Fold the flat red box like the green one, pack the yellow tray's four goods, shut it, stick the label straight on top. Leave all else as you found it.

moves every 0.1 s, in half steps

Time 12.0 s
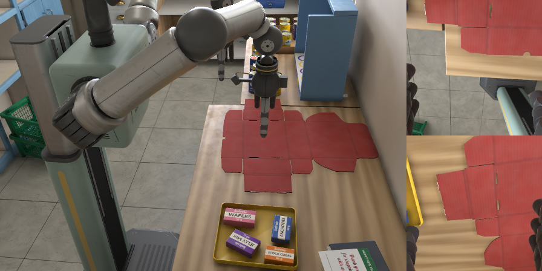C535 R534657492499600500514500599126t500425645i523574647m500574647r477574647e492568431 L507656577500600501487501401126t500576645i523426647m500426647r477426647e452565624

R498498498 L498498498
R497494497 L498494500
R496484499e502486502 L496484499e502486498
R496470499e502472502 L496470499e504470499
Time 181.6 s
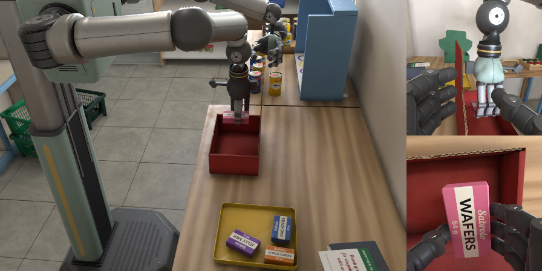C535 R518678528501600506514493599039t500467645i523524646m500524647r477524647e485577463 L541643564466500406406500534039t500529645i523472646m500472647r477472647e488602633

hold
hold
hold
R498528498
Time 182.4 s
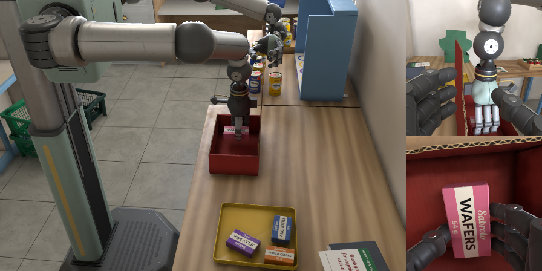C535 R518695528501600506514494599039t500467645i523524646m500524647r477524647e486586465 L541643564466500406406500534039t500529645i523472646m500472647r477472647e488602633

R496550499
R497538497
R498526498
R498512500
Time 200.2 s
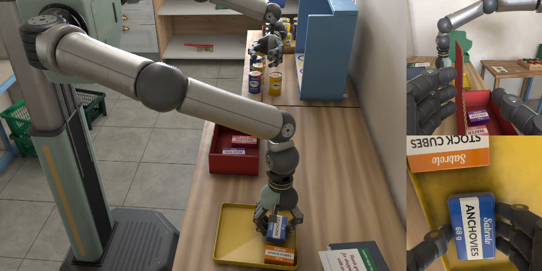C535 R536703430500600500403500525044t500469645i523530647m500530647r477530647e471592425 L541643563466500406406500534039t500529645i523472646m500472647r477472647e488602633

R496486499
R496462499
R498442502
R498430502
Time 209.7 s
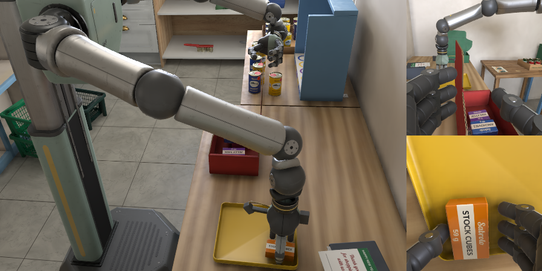C535 R536703413500600500523500597055t500463645i523535647m500535647r477535647e470595424 L541643563466500406406500534039t500529645i523472646m500472647r477472647e488602633

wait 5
Rt500503500i500497500m500496500r500496500
Rt500507500i500493500m500493500r500493500
Rt500510500i500490500m500490500r500490500
Rt500512500i500488500m500489500r500489500
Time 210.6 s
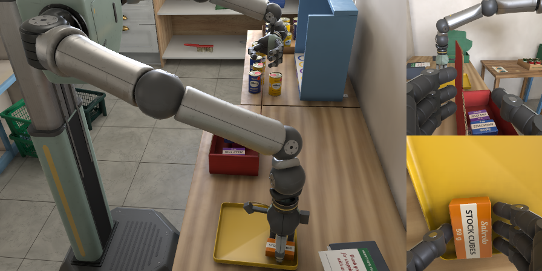C535 R536703413500600500523500597044t500468645i523530647m500529647r477529647e470595424 L541643563466500406406500534039t500529645i523472646m500472647r477472647e488602633

Rt500503500i500499500m500499500r500499500
Rt500505498i500499499m500498499r500498499
Rt500510497i500497498m500496498r500496498
Ri500495498m500494498
Rt500510498i500494499m500493499r500494499
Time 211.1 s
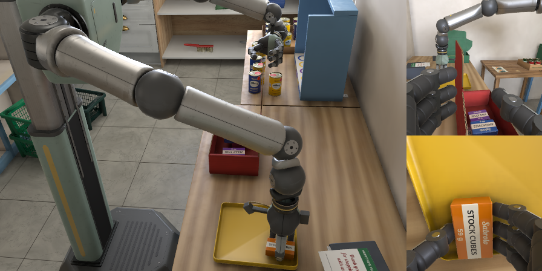C535 R536703413500600500523500597038t500471645i523527646m500526646r477526646e470595424 L541643563466500406406500534039t500529645i523472646m500472647r477472647e488602633

Rm500494499
hold
Rt500510497
R496484501
R496460501
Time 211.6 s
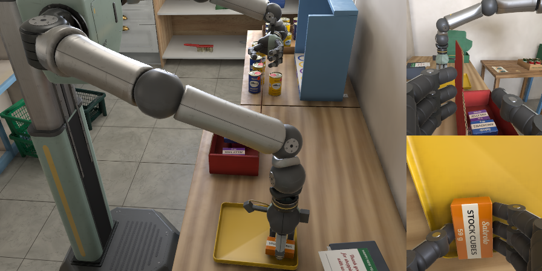C535 R536701413500600500523500597037t500472645i523526646m500526646r477526646e469594423 L541643563466500406406500534039t500529645i523472646m500472647r477472647e488602634

R496440499
R496432499
R488434510
R476442525
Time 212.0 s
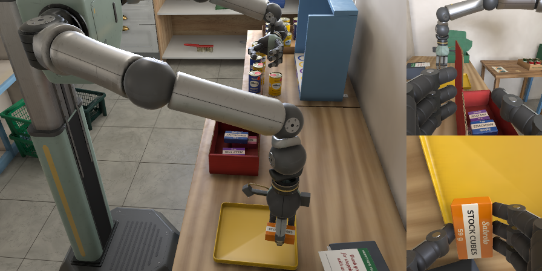C535 R535688414500600500523500597037t500472644i523526646m500526646r477526646e467586419 L541643563466500406406500534039t500529645i523472646m500472647r477472647e488602634

R455452554
R432460585500498500500
R415464608500496500500
R407466635500496500500
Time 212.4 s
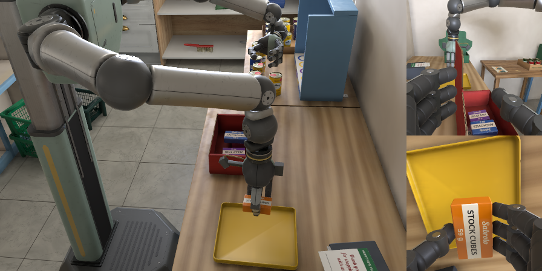C535 R523680430500600500522500598037t500472644i523526646m500526646r477526646e457580409 L541643563466500406406500534039t500529645i523472646m500472647r477472647e488602634

R406470657502496500500e496482499
R433478655502496502500e530478529
R464488646500494502500e557474558
R492498638e573484580
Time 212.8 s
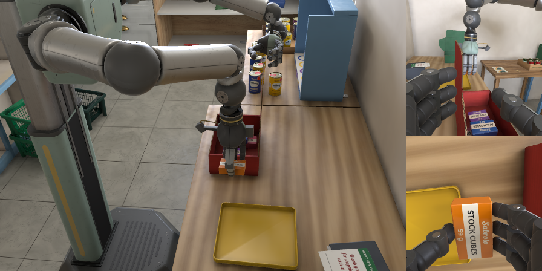C535 R508676466501600499518501598037t500472644i523526646m500526646r477526646e461575414 L541643563466500406406500534039t500529645i523472646m500472647r477472647e488602633

R503502636497496503500e578498593
R509502635497496503500e577486613
R510504631496496501500e568484619
R510502621496496499500e556498619
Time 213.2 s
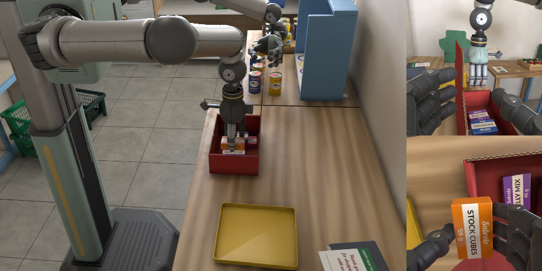C535 R511677491499600496516504599037t500472644i523526646m500526646r477526646e477572436 L541643563466500406406500534039t500529645i523472646m500472647r477472647e488602633

R506502610496498501500e544508608
R505500581498498502500e529508584
R503500550498498500500e516498559
R501500523e507496532
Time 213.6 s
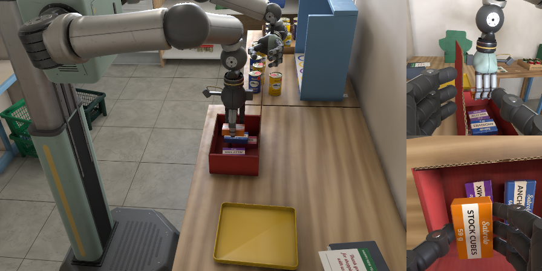C535 R512677510499600493514507599037t500472644i523526646m500526646r477526646e483573455 L541643564466500406406500534039t500529645i523472646m500472647r477472647e488602633

Re503498515
hold
hold
hold
hold
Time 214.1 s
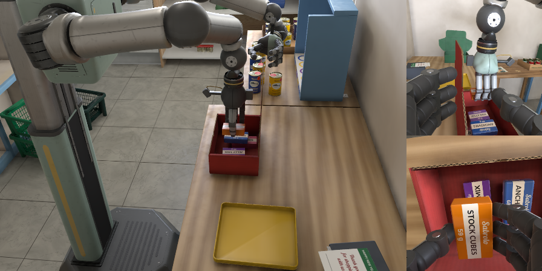C535 R512677510499600493514507599037t500472644i523526646m500526646r477526646e483572456 L541643564466500406406500534039t500529645i523472646m500472647r477472647e488602633

hold
R499498496
hold
hold
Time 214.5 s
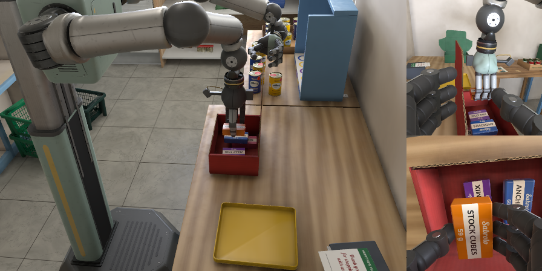C535 R513677510499600493514507599037t500472644i523526646m500526646r477526646e483572456 L541643564466500406406500534039t500529645i523472646m500472647r477472647e488602633

hold
R497522497
R497544497
R497556497
